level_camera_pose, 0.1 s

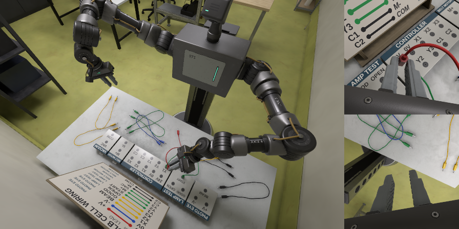R -302 614 581, 27 96 7, -96 27 -7, 26. L 15 750 179, -69 69 -20, -12 16 98, 13. Base. Camera 946, 2 84 53, 100 -3 0
R425653395527596507404527493026 L504687295431569480488516598013 B500500500

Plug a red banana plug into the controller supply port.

L497700293433571478471502596000
